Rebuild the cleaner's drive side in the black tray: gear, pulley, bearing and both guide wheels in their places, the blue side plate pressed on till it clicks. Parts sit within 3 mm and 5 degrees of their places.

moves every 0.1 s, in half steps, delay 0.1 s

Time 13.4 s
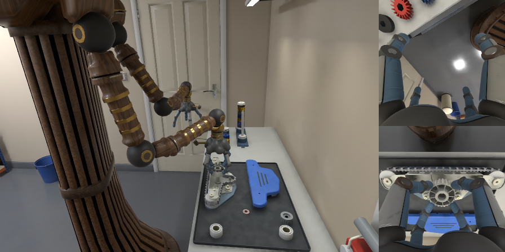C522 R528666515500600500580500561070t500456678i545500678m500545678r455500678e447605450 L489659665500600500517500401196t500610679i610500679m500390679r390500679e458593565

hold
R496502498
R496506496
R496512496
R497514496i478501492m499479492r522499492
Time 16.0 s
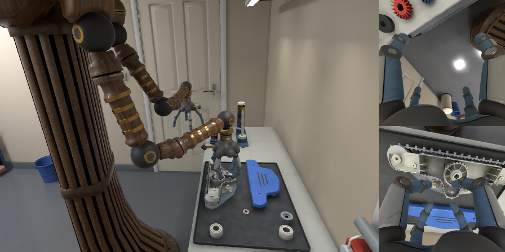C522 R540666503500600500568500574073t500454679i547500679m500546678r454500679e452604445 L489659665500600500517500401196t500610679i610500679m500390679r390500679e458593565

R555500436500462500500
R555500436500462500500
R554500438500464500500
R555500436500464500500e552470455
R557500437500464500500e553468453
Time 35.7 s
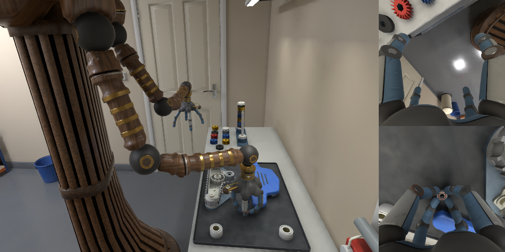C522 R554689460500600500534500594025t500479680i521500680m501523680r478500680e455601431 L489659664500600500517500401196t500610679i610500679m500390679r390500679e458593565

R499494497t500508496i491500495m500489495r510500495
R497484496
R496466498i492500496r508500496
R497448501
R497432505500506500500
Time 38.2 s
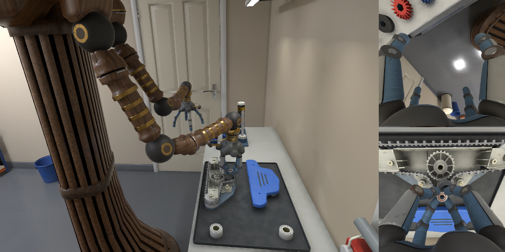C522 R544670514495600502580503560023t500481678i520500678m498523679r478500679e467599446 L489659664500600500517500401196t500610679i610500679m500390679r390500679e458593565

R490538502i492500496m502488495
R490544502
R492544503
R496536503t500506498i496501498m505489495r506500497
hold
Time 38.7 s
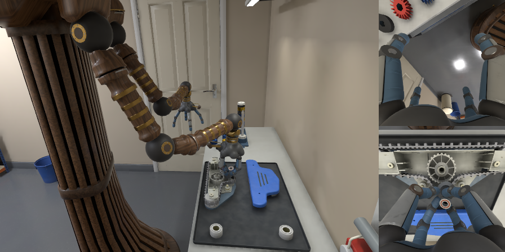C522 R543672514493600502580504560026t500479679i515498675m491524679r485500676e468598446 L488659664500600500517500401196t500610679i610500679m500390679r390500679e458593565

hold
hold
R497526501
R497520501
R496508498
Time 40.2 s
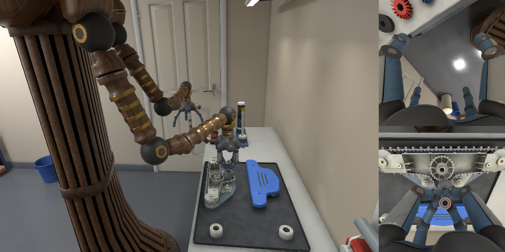C522 R541663514500600500579500561007t500487676i514500675m500513675r486500675e462601446 L489659665500600500517500401196t500610679i610500679m500390679r390500679e458593565

R497498496
Ri498500500
Rm500498500
hold
Rt500501500m500498499r502500499
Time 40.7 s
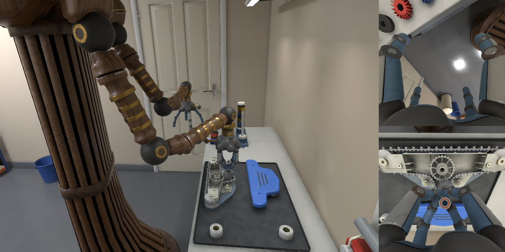C522 R541663514500600500579500561006t500487676i513500675m500513675r486500675e462601446 L489659665500600500517500401196t500610679i610500679m500390679r390500679e458593565

hold
Rt500497503i505500504m500504504r495500504
Rt500500503i502500504m500502504r498500504
Rt500501502i500500503m500500503
Rt500505500i496500500m500495500r504500500
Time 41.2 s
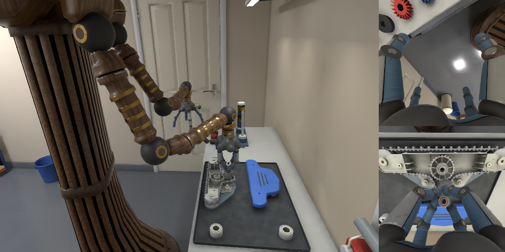C522 R541663514500600500579500561009t500487679i516500679m500515679r484500679e462601446 L489659665500600500517500401196t500610679i610500679m500390679r390500679e458593565

Rt500505500i494500500m500494500r505500500
Rt500505500i494500499m500494499r505500500
Rt500505499i493500499m500493499r506500499
R497498496t500504499i492500499r507500499
R499498493i496500498m500496498r504500498
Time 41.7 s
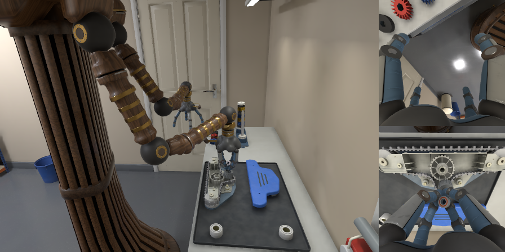C522 R541663514500600500579500561001t500491680i513500681m500511681r487500680e462601446 L489659665500600500517500401196t500610679i610500679m500390679r390500679e458593565

R501498485t500506496i492499494m500492495r508500495
R502498474t500509495i488499492m500488493r512500493
R501500462i488499493
R503500450
R506498440
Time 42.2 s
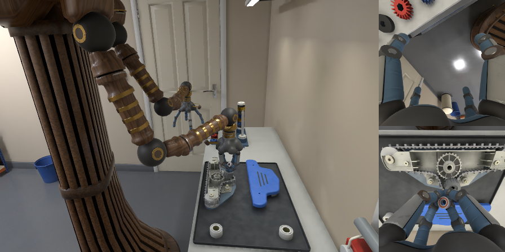C522 R542663505500600501579500561000t500492680i511502679m502508679r488501680e457602444 L489659665500600500517500401196t500610679i610500679m500390679r390500679e458593565

R509498433498500499500
R508500430
R506500429
R507500428e488502485
R507498428
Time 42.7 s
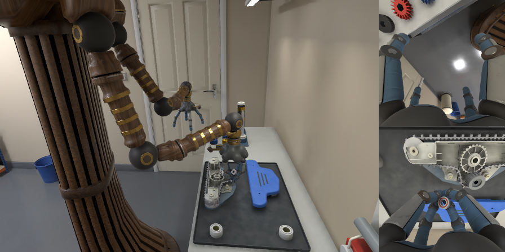C522 R545663486500600501579499561000t500492680i511502679m502508679r488501680e450604443 L489659665500600500517500401196t500610679i610500679m500390679r390500679e458593565

R507498428
R507500428
R507500428
R508498430
R508500430
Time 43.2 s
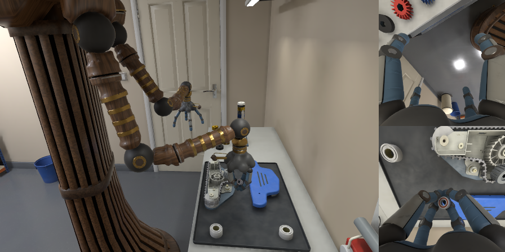C522 R547663468500600500579500561000t500492680i511502679m502508679r488501680e447604441 L489659664500600500517500401196t500610679i610500679m500390679r390500679e458593565

R506508429
R507520432
R506534443e506496479
R506548454
R502558470
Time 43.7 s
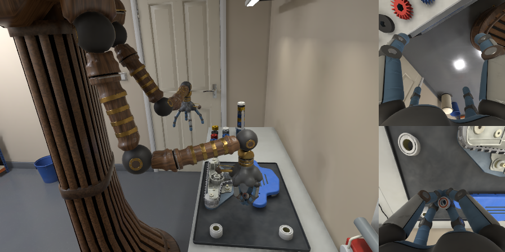C522 R550669451500600500579500561000t500492680i511502679m502508679r488501680e446604438 L489659664500600500517500401196t500610679i610500679m500390679r390500679e458593565

R498560486
R497554496
R497546501
R497536501
R498526499
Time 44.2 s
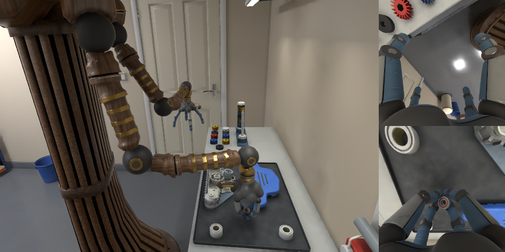C522 R550685448500600500579500561000t500492680i511502679m502508679r488501680e447604437 L489659664500600500517500401196t500610679i610500679m500390679r390500679e458593565

R498516499
R497510501
hold
hold
hold
hold
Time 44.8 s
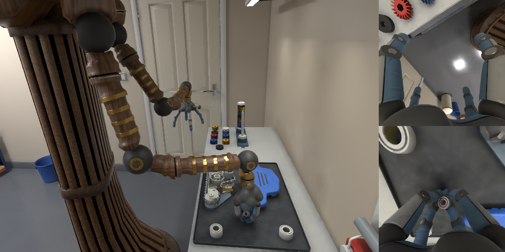C522 R550688448500600500579500561000t500492680i511502679m502508679r488501680e447604437 L489659664500600500517500401196t500610679i610500679m500390679r390500679e458593565

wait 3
Rt500507496i490498494m498492495r510499494
Rt500498498i499498497m498501497r501499496
Rt500484499i513498499m498516499r488499498
Rt500478500i519499500m499523501r481499500
Rt500481501i517500501r483500501
Ri511500501m500512501
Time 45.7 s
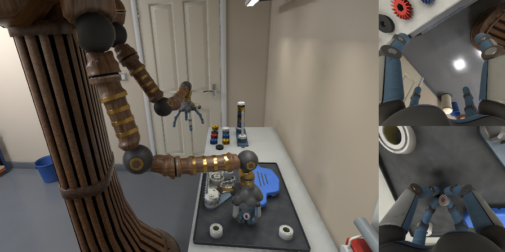C522 R550688448500600500579500561031t500474679i524500678m500524678r475500678e447604437 L489659664500600500517500401196t500610679i610500679m500390679r390500679e458593565

Rt500497500
hold
hold
hold
hold
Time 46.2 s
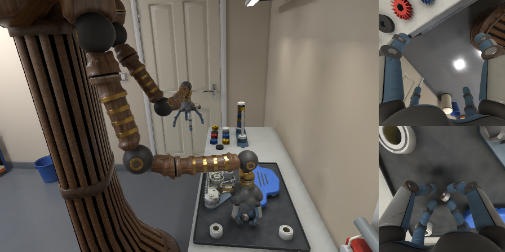C522 R550688448500600500579500561044t500468679i532500679m500532679r468500679e447604437 L489659664500600500517500401196t500610679i610500679m500390679r390500679e458593565

hold
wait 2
R497490505513500488500
R500480509522500478500
R503476508525500472500
R506478510524500474500
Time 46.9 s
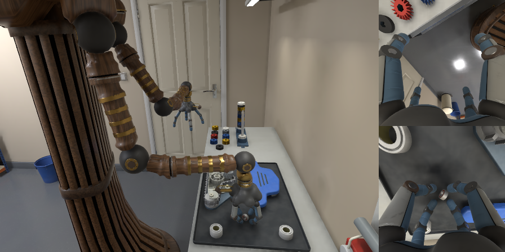C522 R551686449508599509579488560044t500468679i532500679m500532679r468500679e441606442 L489659664500600500517500401196t500610679i610500679m500390679r390500679e458593565

R510486512514500485500
R512496513
R514500512
R512498511
R507496508
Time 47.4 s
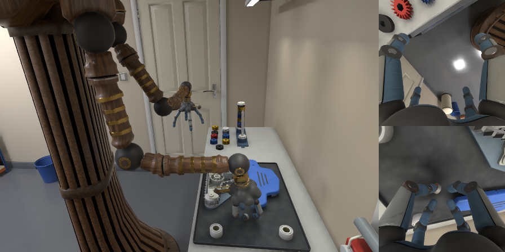C522 R555683453520596520576472558044t500468679i532500679m500532679r468500679e437607447 L489659664500600500517500401196t500610679i610500679m500390679r390500679e458593565

R505494507
R502486505
R497478501499500502500
R497472501490500511500
R501470503478500520500
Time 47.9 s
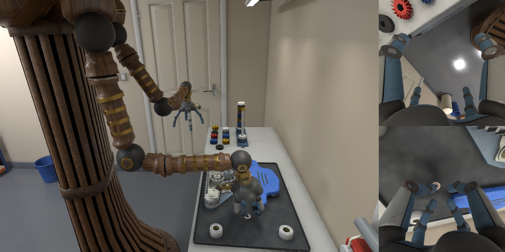C522 R556681455519596519577473558044t500468679i532500679m500532679r468500679e438606445 L489659664500600500517500401196t500610679i610500679m500390679r390500679e458593565

R502476501474500525500e576476429
R503484499477500524500e582472436
R501490498486500515500
hold
hold
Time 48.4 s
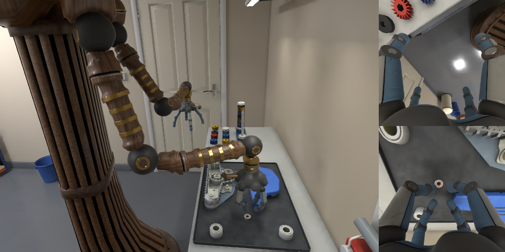C522 R556676454501600500579499561044t500468679i532500679m500532679r468500679e453602433 L489659664500600500517500401196t500610679i610500679m500390679r390500679e458593565

hold
R496492507t500497500i503500500m500503500r498500500
R494486517t500492500i508500500m500508500r492500500
R492474534t500487500i513500500m500513500r487500500
R487462552t500488500i512500500m500512500r487500500
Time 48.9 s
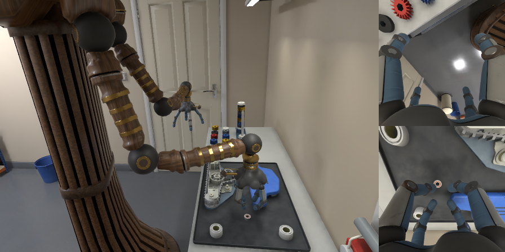C522 R555673457501600500579499561054t500463679i536500679m500536679r464500679e453602434 L489659664500600500517500401196t500610679i610500679m500390679r390500679e458593565

R482458571
R478462588r496500500
R478472597
R477484598
R477492598e531492509
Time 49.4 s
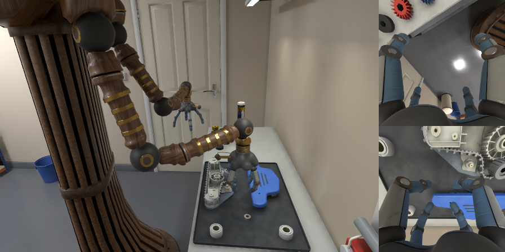C522 R551664477501600500579499561074t500453679i546500679m500546679r453500679e454602438 L489659664500600500517500401196t500610679i610500679m500390679r390500679e458593565

R477498598502498501500e536490509
R478500597
R478500597
R481500587
R485500571
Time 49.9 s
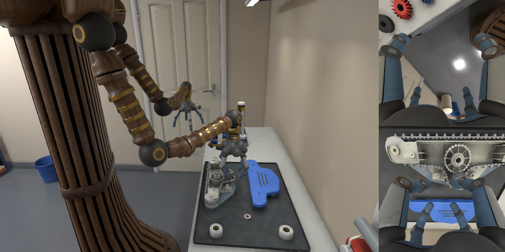C522 R546664505500600500579500561074t500453679i546500679m500546679r453500679e462600443 L489659664500600500517500401196t500610679i610500679m500390679r390500679e458593565

R487500547
R491498527
R497498510
hold
R499498497
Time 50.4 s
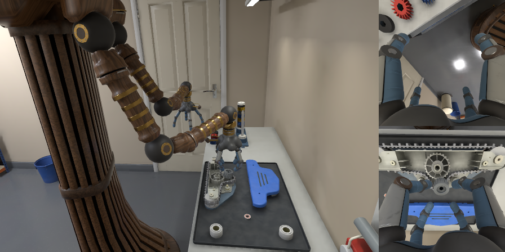C522 R543664517500600500579500561074t500453679i546500679m500546679r453500679e466599447 L489659665500600500517500401196t500610679i610500679m500390679r390500679e457593565

hold
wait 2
R497500496
R498500495
hold
hold
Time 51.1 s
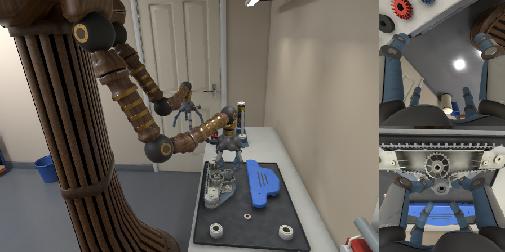C522 R543664517500600500579500561074t500453679i546500679m500546679r453500679e466599447 L489659665500600500517500401196t500610679i610500679m500390679r390500679e458593565

hold
R500508500498496508500
R502518501495492518500
R504526502493490523500
R504530502492490525500
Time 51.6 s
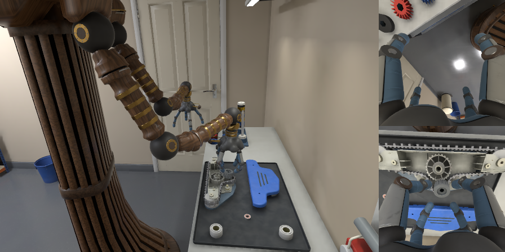C522 R543667517492600497576508564074t500453679i546500679m500546679r453500679e471597447 L489659665500600500517500401196t500610679i610500679m500390679r390500679e458593565

R498526499496494516500
R495520497
R493512496
hold
hold
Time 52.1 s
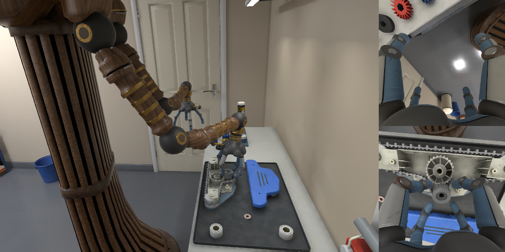C522 R543673517482598494572517567074t500453679i546500679m500546679r453500679e479593450 L489659665500600500517500401196t500610679i610500679m500390679r390500679e457593565

hold
hold
hold
Rt500506500i495500500m500496500r505500500
hold
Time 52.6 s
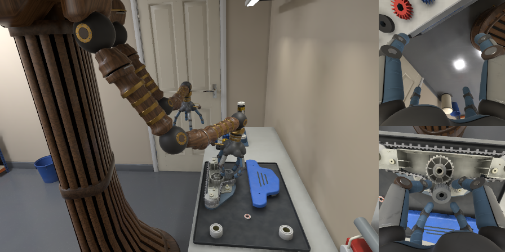C522 R543673517482598494572517567074t500453679i546500679m500546679r453500679e479593450 L489659665500600500517500401196t500610679i610500679m500390679r390500679e458593565

R496498498t500506500i495500500m500496500r505500500
Rt500506500i494500500m500496500r505500500
Rt500506500i495500500m500496500r505500500
Rt500506500i494500500m500496500r505500500
Rt500506500i494500500m500496500r505500500
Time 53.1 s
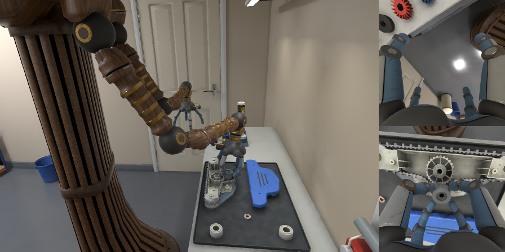C522 R543673517482598494572517567056t500464679i538500679m500540679r461500679e479593450 L489659665500600500517500401196t500610679i610500679m500390679r390500679e457593565

Rt500506500i494500500m500496500r505500500
Rt500506500i494500500m500496500r505500500
Rt500506500i494500500m500496500r505500500
Rt500500499i499500499m500499500r502500500
Rt500507496i491500495m500492496r508500496
